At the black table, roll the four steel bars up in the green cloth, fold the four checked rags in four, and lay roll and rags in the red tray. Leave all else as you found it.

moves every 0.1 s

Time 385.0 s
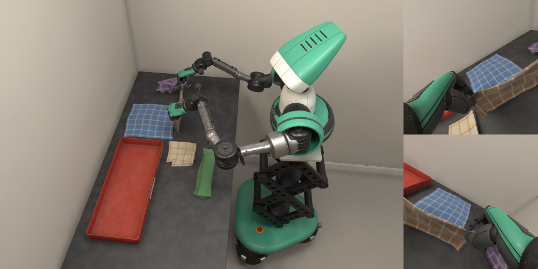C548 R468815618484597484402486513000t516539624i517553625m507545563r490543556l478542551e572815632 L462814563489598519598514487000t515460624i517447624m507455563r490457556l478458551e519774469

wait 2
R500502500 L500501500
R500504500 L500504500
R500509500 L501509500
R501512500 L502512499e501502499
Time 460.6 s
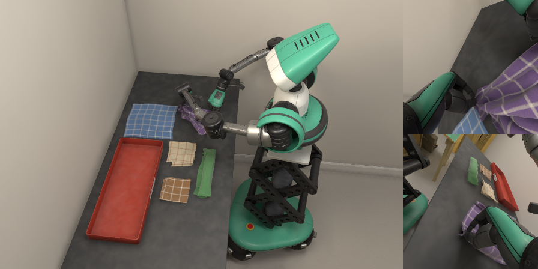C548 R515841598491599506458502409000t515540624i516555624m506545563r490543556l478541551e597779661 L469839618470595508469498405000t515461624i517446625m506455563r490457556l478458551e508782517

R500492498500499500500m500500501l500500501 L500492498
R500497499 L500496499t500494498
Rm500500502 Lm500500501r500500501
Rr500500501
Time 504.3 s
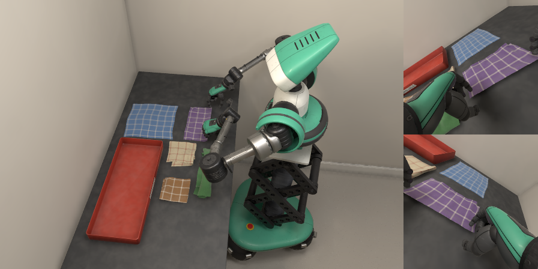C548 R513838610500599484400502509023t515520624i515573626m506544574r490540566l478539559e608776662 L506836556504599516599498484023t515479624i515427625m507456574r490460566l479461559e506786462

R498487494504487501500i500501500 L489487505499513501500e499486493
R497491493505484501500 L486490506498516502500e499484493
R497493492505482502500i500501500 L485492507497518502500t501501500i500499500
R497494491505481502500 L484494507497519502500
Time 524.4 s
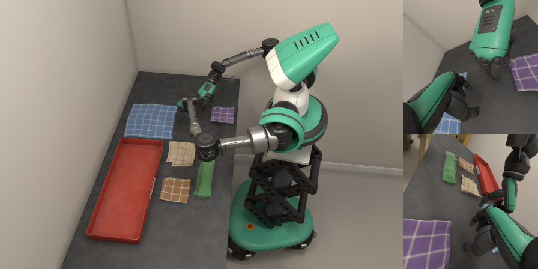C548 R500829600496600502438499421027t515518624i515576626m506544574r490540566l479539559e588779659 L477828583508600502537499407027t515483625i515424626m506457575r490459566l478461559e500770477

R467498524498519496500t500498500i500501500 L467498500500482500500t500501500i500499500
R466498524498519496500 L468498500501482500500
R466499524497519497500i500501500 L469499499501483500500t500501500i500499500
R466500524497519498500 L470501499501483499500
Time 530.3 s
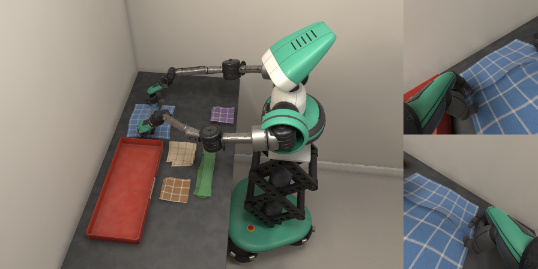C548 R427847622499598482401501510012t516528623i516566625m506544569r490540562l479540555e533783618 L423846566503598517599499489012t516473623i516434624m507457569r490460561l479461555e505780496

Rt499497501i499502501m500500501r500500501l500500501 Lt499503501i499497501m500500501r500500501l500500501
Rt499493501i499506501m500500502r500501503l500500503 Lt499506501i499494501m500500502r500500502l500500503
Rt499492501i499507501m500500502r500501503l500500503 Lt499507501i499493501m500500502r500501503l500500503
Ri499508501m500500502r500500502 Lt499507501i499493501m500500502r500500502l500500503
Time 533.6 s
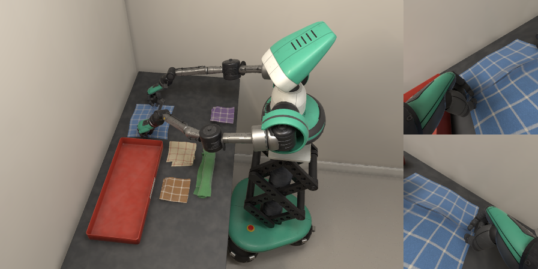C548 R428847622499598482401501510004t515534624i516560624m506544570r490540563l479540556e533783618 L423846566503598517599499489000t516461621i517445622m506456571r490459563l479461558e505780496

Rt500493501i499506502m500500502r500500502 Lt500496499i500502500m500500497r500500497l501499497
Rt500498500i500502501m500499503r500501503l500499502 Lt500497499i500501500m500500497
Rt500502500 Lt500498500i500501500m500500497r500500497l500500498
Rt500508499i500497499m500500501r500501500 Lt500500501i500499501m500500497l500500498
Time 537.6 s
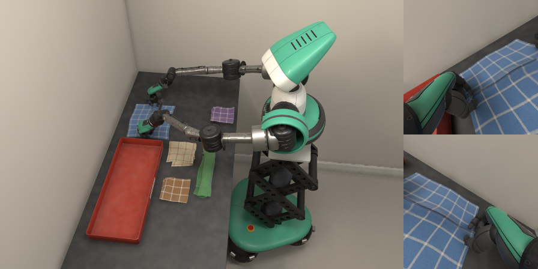C548 R428847622499598482401501510011t516528623i516565624m506543572r490540564l479539558e533783618 L423846566503598517599499489009t516470623i516436624m506457572r490460564l479461558e505780496

Rt499490502i498511502l500500501 Lt499512502i499489502m500500502r500500502
Lt499509501i499492501
Ri499507501
Rt500499500
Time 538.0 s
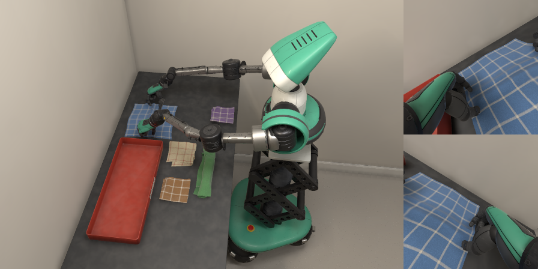C548 R428847622499598482401501510024t515518625i515572626m506543574r490540566l479539559e533783618 L423845566503598517599499489025t515482625i515427625m506457574r490460566l479461559e505780496

Rt500500499 Lt500501499
Rt500499499i500505500 Lt500502499i499495500
hold
Rt500501500 Lt500499500i499499500
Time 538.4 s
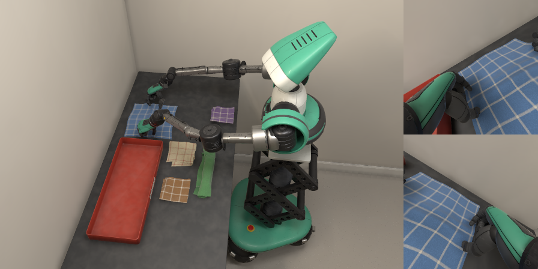C548 R428847622499598482401501510026t515518624i515575625m506543574r490540566l479539559e534783618 L423845566503598517599499489028t515484624i515425625m506457574r490460566l479461559e505780496

Ri500501500 Lt501492499i501507499m500500499r500500499
Rt501507499i501494499r500500499 Lt501484498i502515497m500500497r500500497l500500498
Rt501511498i501488498m500500497r500500497l500500497 Lt502479496i503522495
Rt501513498i501486498l501500497 Lt501486497i501514497m500500497r500500497l501500497
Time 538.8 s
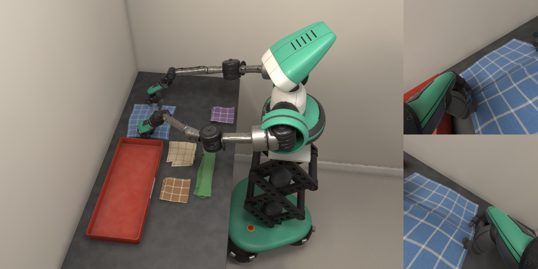C548 R427847622499598482401501510014t516526623i516567624m506543572r490540564l479539558e533783618 L423846565503598517599499489001t516466621i517443622m506457571r490460563l479461557e505780496

Rm500500497r500500497 Lt500496500i500504500m500500497r500500497
Rt500503500i500497500m500500497r500500497l501501498 Lt499502502i499497502m500500497r500500497l501499498
Rt500499501m500500497l500500498 Lt499504502i499496502m500500497r500500497l500500498
Rt499498501i499501501m500500497r500500497l500500498 Li499497502m500500497r500500497l500500498
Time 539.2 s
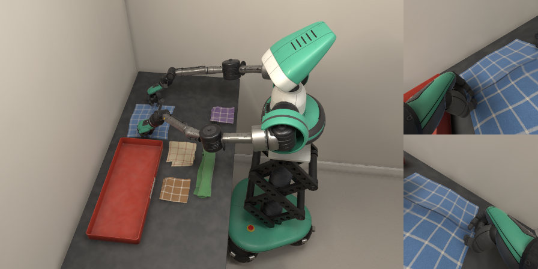C548 R428847622499598482401501510006t516532623i516562624m506543568r491540561l479540555e533783618 L423846566503598517599499489001t516465622i516442623m506457568r490460560l479460554e505780496

Rt499497501i499502501m500501498r499501498l500501498 Lm500499498r500499498l500499498
Rt499498501m500501500r499501500l500501500 Lt499503501i499498501m500499500r500499500l500499500
Rm500500502r500501502l500500502 Lm500500502r500499502l500500502
Rm500500502r500500502 Lt500502501m500500502r500500502
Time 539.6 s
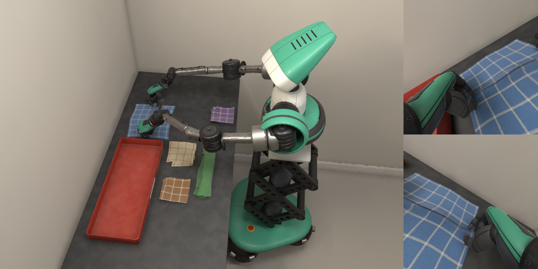C548 R428847622500598482401501510007t516531624i516562624m507543568r490541561l479540555e533783618 L423846566503598517599499489003t515467623i516441624m506456567r490459560l479460555e505780496

Rt500496501i500504501m500500502r500500502 Lt500505501i500494501m500500502r500500502
Rt499491501i499509502m500501503r500500502l500500502 Lt500511501i499488501m500501504r500501503l501501503
Rt499488501i499512501m500501504r500500502 Lt499514501i499485501m500501504r500502503l500501504
Rt499489500i499512500m500500502r500500502l500500502 Lt499512501i499486501m500501504r500501503
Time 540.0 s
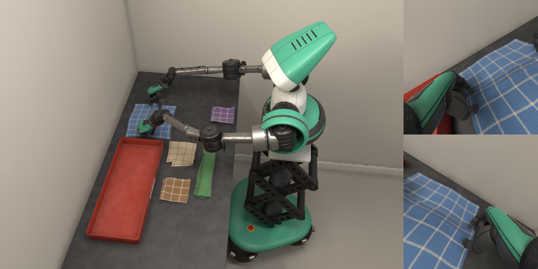C548 R428847622499598482401501510020t515522625i515570625m507544572r490541563l478540557e533783618 L423846566503598517599499489019t515478624i515430625m506457572r491461564l479461558e505780496

Rt500492500i500511500m500500502r500500502 Lt499509501i499489501m500500502l500500502
Ri500508501r500500502l500500501 Lt500506500i499492500m500499502
Rt500497500i500506501m500500502 Lt500505500r499499501
Rt500496500i500507501 Lt501504499i500494500
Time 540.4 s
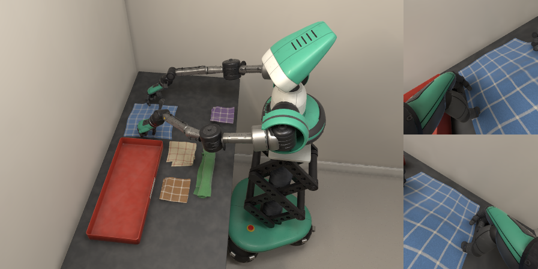C548 R428847622499598482401501510030t515516624i515577625m507544574r490541565l478540558e533783618 L423846566503598517599499489029t515483624i515423625m506456574r490460565l479461560e505780496

Rt500498500l501499501 Lt501505500i500494501
Rt500498500i499507500 Lt500507500i500492501r500500501
Ri499507499 Lt500502500i500493500
Rt500498500i499507499 Lt500501500i500492500
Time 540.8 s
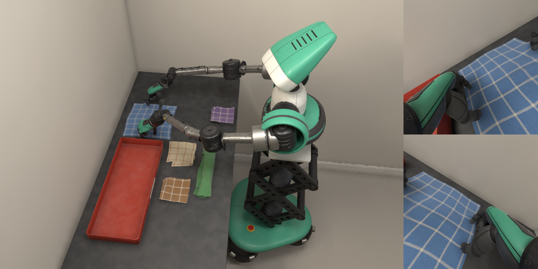C548 R428847622499598482401501510035t515514624i515582625m507544574r490541566l479539559e534783618 L423846566503598517599499489037t515489624i515417625m506456574r490460566l479461560e505780496

Rt500498500i500506500
Rt500496500i500507500 Lt500502500i500493499
Rt500494500i500507500 Li499495499
Rt500493500
Rt500493500 Li499498500
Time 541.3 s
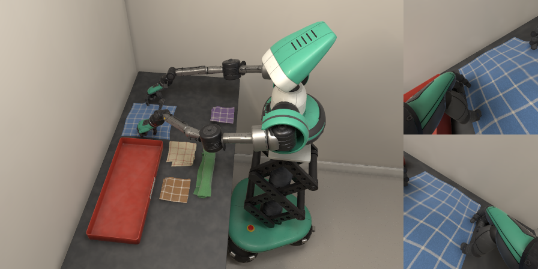C548 R428847622499598482401501510037t515513624i515584625m507544574r490541566l479539559e534783618 L423846566503598517599499489041t515490624i515412625m506456574r490460566l479461560e505780496

Rt500492500 Li500499500
Rt500492500 Lt500502501
Rt499491500 Li499500501
Rt499491500 Li499501501
Rt499491500
Rt499491499 Lt500494500i501508500m500500499r500500499l500500499
Lt501484498i502518498m500500497r500500497l500500497
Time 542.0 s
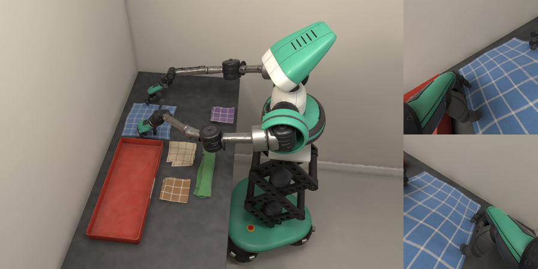C548 R427847622499598482401501510039t515511624i515585625m507544574r490541566l479539559e533783618 L423845566503598517599499489040t515490625i515414626m506456574r490460566l479461560e505780496

Lt501474496i502528496l501500497
Ri499503500 Lt501476495i502523495m500500497r500500497
Rt500507501i500493501 Lt500487497i501511498m500500497r500500497l501499498
Rt501519500i501482500m500500497r500500497l500500498 Lt500497500i500501501m500500497l501499498
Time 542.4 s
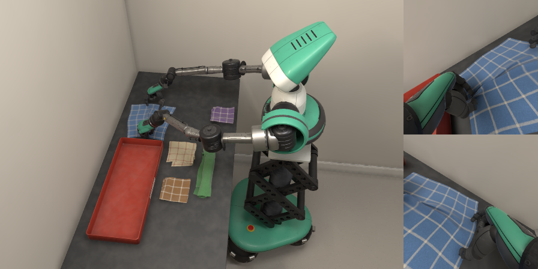C548 R427847622499598482401501510047t514504624i515587625m507544574r490541566l479539559e534783618 L423846565503598517599499489000t516464621i517442621m506456570r490460562l479460556e505780496

Rt502527498i502474497 Lt499503502i499497502m500500497r500500497l500500498
Rt502525496i503474495m500500497r500500497l501500497 Lt499504502i499497502m500500497l500500498
Rt501516497i502484497m500500497r500500497 Li499497502m500500497r500499498l500500498
Rt500505499i500496500m500500497l501501498 Lm500500499l500499499
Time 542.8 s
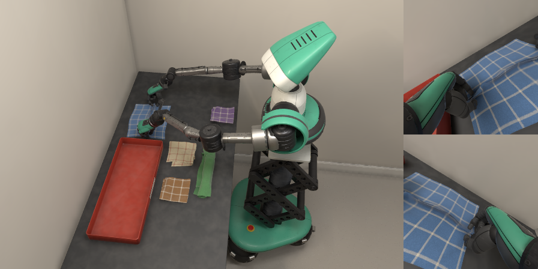C548 R428847622500598483401501510003t517533621i518558622m507544570r490541562l479539556e534783618 L423846566503598517599499489003t516466622i517441624m507456566r490460559l479460553e505780496

Rt499498501i499502502m500500497r500500497l500500498 Lt500502501i499497501m500500501r500499501l500500501
Rt499498502m500500497l500500498 Lm500500503r500499502
Rt499498502i499503502m500500497r500501497l500500498 Lm500500503r500500503l501501502
Rl500501499 Lt499502501i499497501m500500503l501501502
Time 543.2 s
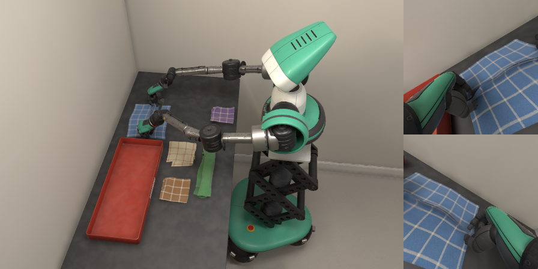C548 R428847622500598482401501510004t516533623i517560624m507544566r490541559l479540554e533783618 L423846566503598517599499489005t516468623i516439624m507456568r490459561l479460555e505780496

Rt500498501i499502501r499501500 Lr500500502
Rt500497501i499504501m500500502r500499502l500500502 Lt499503501i499496501m500500502r500500502l500500502
Rt500494501i499508501m499499507r500499506l500499504 Lt499506501i499493501m500501503r500500502l500500503
Rt499493501i499508501m499500505r500499505l500499503 Lt500507501i500492501m500501503r500500502
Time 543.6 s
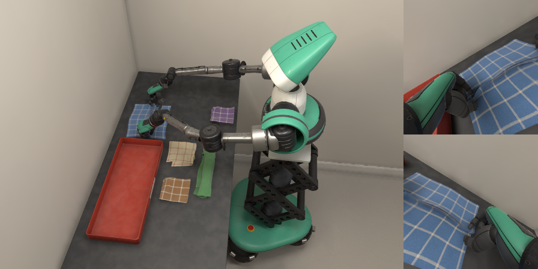C548 R428847622499598482401501510009t516529624i516564624m506543570r490540562l478539556e533783618 L423846566503598517599499489009t515471624i515436625m507457572r490459564l479461558e505780496

Rt499493501i499508501m500501504 Lt500507501i500493501m500500502r500500502l500500502
Rt499494501i499506501m500500502r500500502l500500502 Lt500506500i499494500m499499502
Ri499506501m500500502r500500502 Lt500505500i499495501
Rm500500502r500500502
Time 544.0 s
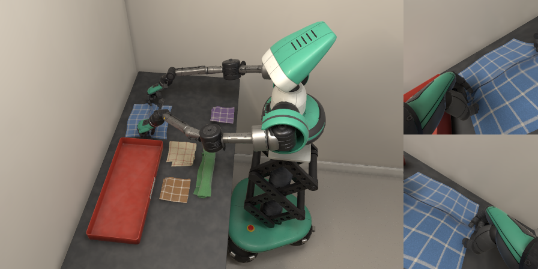C548 R428847622499598482401501510017t515525625i515568625m506544573r490540565l478539558e533783618 L423846566503598517599499489017t515476624i515432625m506456574r490459565l479461559e505780496

Rt499495500i499507501m500500502l501500501 Lt500505500i499493501
Rl501500501 Lt500503500
Lt500501500i499493500
Lt500499500
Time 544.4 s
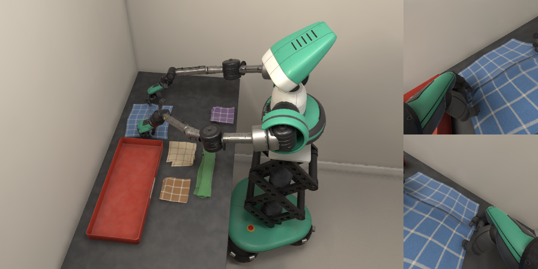C548 R428847622499598482401501510023t514520625i515572626m506544574r490540566l479539559e533783618 L423845566503598517599499489023t515480624i515427625m506456574r490459565l479461559e505780496

Rt500497499i499506500 Lt500501500i499493500
hold
Rt501497500i500508500 Lt500504500i500491500
Rt501499500i500507500
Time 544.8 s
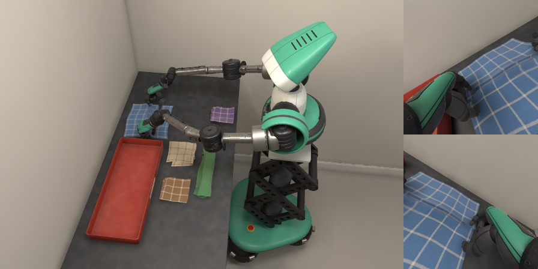C548 R428847622499598482401501510028t515517624i515576625m506544574r490540566l479539559e533783618 L423845566503598517599499489028t515482624i515421625m506456574r490459565l479461559e505780496

Rt501498501i500509500 Lt500505500i500492500
Rt500499500
Rt500497500i500508500 Lt500506500i500493500
Rt500497500 Lt500506500i500495500
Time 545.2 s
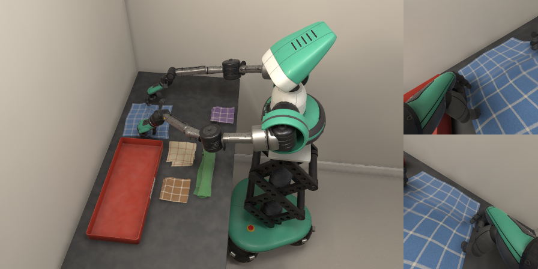C548 R428847622499598482401501510033t515516624i515583625m506544574r490540566l479539559e534783618 L423846566503598517599499489036t515487624i515415625m506456574r490459565l479461559e505780496

Rt500494500i500507500 Lt500507500i500494500
Rt500494500 Lt500506500
Rt500492500i500505500 Lt500507500i500495500
hold
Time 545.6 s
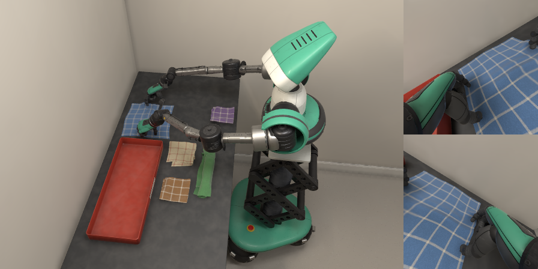C548 R428847622499598482401501510043t515508624i515588625m506544574r490540566l479539559e533783618 L423846566503598517599499489046t515495624i515411625m506456574r490459565l479461559e505780496

Rt500495500 L500502500t500501500
Rt500499500 Lt500496500i500503500
R500502500t500508500i500494500m500500499r500500499 Lt500490500i500510500m501500498r500500499l500500499
Rt501516499i501486500m500500497r500500497l500500498 Lt500485500i501516500m501500497r500500497l501500497
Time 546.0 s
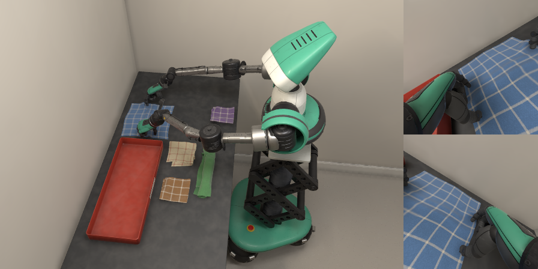C548 R427847622499598482401501510043t515508624i515588625m506544574r490540566l479539559e534783618 L423846566503598517599499489042t516492624i515412625m506456574r490459565l479461559e505780496

Rt501523498i501478499 Lt500487499i501515500m500500497
Rt501516498m500500497r500500497l501500497 L500502500m500500497r500500497l501499497
R501501500t500509499m500500497r500500497 L500501500i500504500l500500499
R501498500m500500497r500500497l501501498 L501498500t500505500i500497500m500500501r500500501l500500501
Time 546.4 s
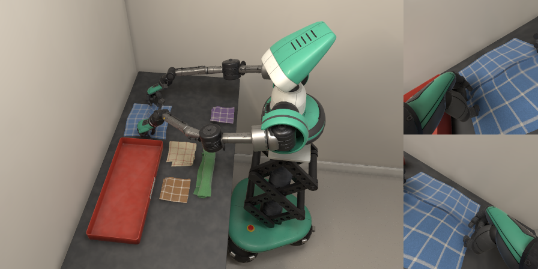C548 R427847622499598482401501510011t516530623i516567624m506544569r490540562l479539556e534783618 L422845566503598517599499489023t515479623i516426625m506456570r490459562l479460556e505780496

R501495501t500500501i500499500 L501495500t499508501i499494500m500500504l500501502
R500493501t499492502i499507501m500500501r500500501l500500501 L500493500t499514501i499488500m500500504r500500502l500501502
R500493500t499490501m500500502r500501503l500499503 L500493500t500504500i500496500r500500502l500500502
R501494499t499485501i499513501m500500506r500500504 L501494500t500504500i500497500
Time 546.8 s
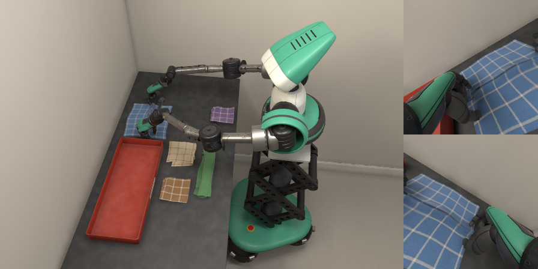C548 R428845622500598482401502510022t515522624i515573625m506544570r491540563l479539557e534782619 L423843566503598517599499489038t515489624i515417625m506456574r490459564l479461559e505779495

R501495500t500495500i500503500r499501503 L500495500t500498500i500502500r500500502l500500501
R500495500t500493500i500505500m500500503r500500502l500500502 L500495500t500499500
R500496500t500498500i500501500r500500502 L500496500i500501500
R500495500i500502500 L501496500t500492500i500507500m500500499r500500499
